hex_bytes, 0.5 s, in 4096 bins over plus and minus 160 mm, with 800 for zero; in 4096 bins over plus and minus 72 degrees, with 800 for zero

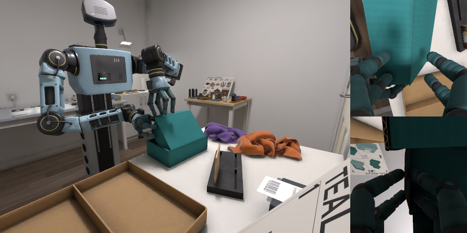R -78 214 611, 65 14 -75, 76 -2 65, 3, tips 18 -13 130, 19 6 130, -19 9 130, -19 -9 131. L -49 148 649, 17 97 -19, 66 -25 -71, 50, tips 19 33 131, 19 -33 131, -19 -33 131, -19 32 131. Base. Camera 331, 0 25 97, 100 1 0

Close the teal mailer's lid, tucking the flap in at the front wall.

7F476A65F7E682E804D968007DB80D80089281180089380480079A8028008008008008008008CE800800800800800800800800800800800800800800800
